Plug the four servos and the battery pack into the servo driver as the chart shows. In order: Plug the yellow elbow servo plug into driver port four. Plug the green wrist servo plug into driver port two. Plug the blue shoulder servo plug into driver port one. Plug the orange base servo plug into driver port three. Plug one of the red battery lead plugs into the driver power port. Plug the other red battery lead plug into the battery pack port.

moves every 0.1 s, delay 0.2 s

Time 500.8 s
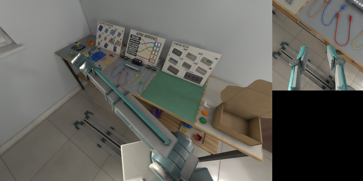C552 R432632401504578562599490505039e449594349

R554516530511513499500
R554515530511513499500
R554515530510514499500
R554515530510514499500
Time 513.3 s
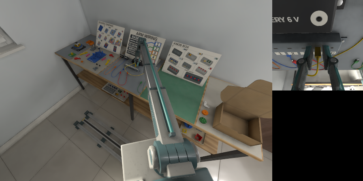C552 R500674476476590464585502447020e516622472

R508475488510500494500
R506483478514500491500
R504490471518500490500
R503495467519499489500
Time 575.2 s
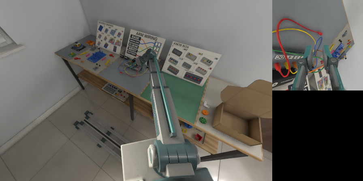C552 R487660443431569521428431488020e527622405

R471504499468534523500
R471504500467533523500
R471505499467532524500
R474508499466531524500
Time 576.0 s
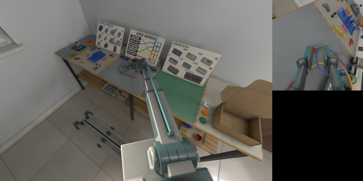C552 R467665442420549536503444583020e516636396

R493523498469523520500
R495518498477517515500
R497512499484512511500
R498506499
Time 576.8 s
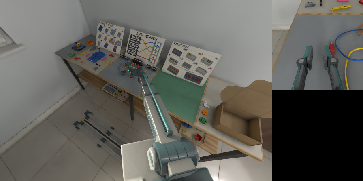C552 R463676441421542544549500587020e512647392

R500500500500500500503
R498502502
R495505505
R491510509
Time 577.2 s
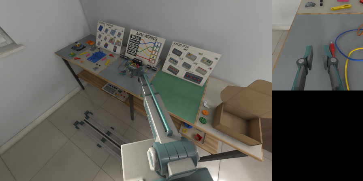C552 R463676441421542544549500587020e512647392

R488513512
R490513516
R495509519
R501505521
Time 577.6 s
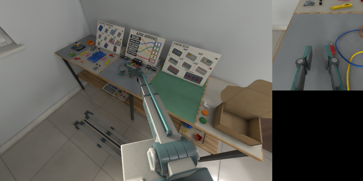C552 R459680445421542544549500587023e509651396

R505502520
R506500517
R504500512
R502500506
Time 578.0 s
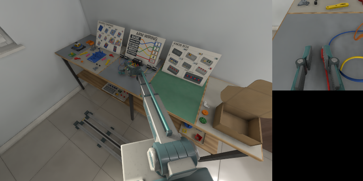C552 R460681453421542544549500587023e510652403

hold
hold
hold
R499501501500501499500
R498503501
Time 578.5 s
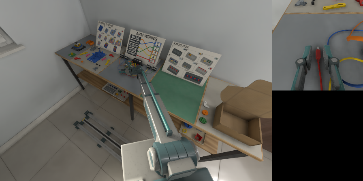C552 R461681454421542544549500587023e510652405

R498506501
R498509501
R498509501
R499507501
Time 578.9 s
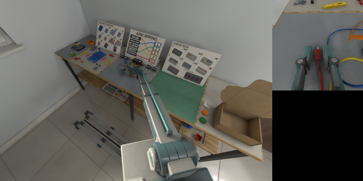C552 R460683454421543545549500587023e509653405

R500504500
R500502500
R500501500
R500501500500500500477
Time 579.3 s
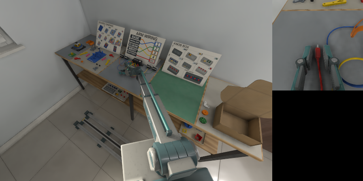C552 R460685455421543545549500587023e509655405

hold
R500500500
hold
hold
hold
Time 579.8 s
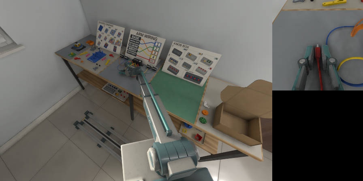C552 R460685455421543545549500587010e509655405

hold
hold
hold
hold
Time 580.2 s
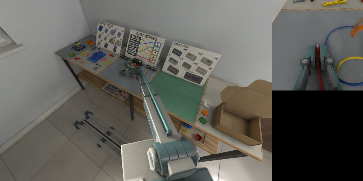C552 R460685455421543545549500587010e509655405

R501497499499500499500
R501492497499500498500
R502483495499499496500
R503474494498498493500
R505464494497497489500
R506458494496496486500
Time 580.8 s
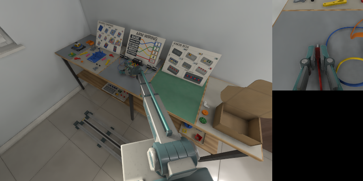C552 R460681453423546544549499587010e509648404

R506452495495496483500
R507449497494495480500
R509449500494495479500
R513454503493495479500
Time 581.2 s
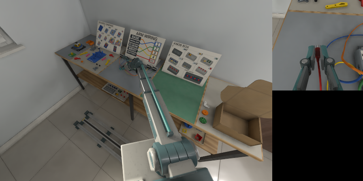C552 R462665451431561537544495590010e506626406

R521463507493495479500
R528472512494495479500
R536481518494495479500
R540488521494495479500
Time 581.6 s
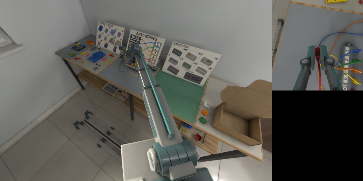C552 R468649453448581527536492593010e503604414

R542492524493495478500
R542493525493495478500
R540495528494494478500
R537497532494494479500
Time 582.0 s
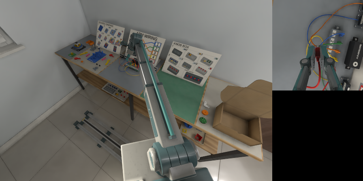C552 R483645460470594518528491595010e505594428

R532498537494495479500
R529500540493495479500
R527502541494495478500
R525505540494495479500
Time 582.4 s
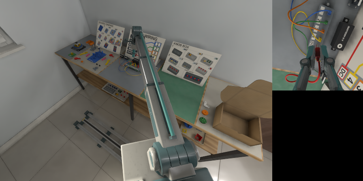C552 R496643472494599509520492598010e503591445

R521511534494495480500
R515519527495495482500
R509529518496496484500
R505535511496496485500
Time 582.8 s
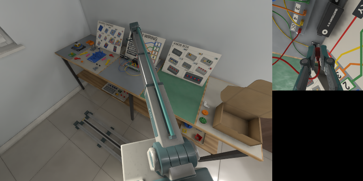C552 R505646485520598501512496599010e497595462

R502539506496497487500
R501537505497497489500
R500532503498498492500
R500526502499498495500
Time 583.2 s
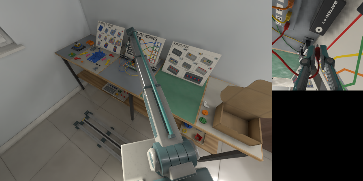C552 R507658490537593497507500600010e490609467

R500518501499499497500
R500510501
R500505500
hold
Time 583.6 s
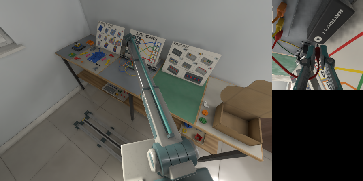C552 R507667490543590497505501600010e488617468

hold
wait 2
R500501501
R500503501
R500505501
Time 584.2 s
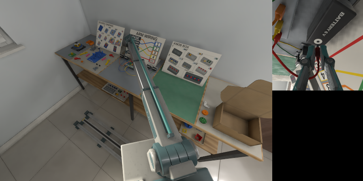C552 R507668490543590497505501600010e488617468

R500506500
R500506500
R499506500
R500506500
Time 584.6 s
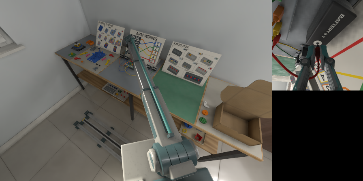C552 R507670491543590497505501600010e488619468

R500507500
R500508500500500501500
R500509500
R500510500
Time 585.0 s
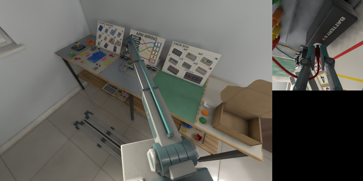C552 R507671491544590497505501600010e487620468

R500511500
R500511500
hold
R500505500
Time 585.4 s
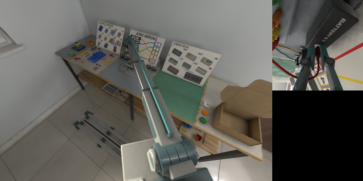C552 R507673491544590497505501600010e487622468

R500503500
R500501500
R500499500
hold
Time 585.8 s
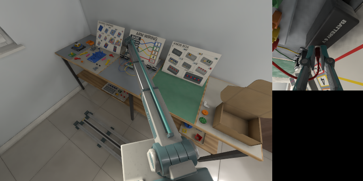C552 R507673491543590497505501600010e488621468

hold
R500499500
R500499500500500500510
hold
hold
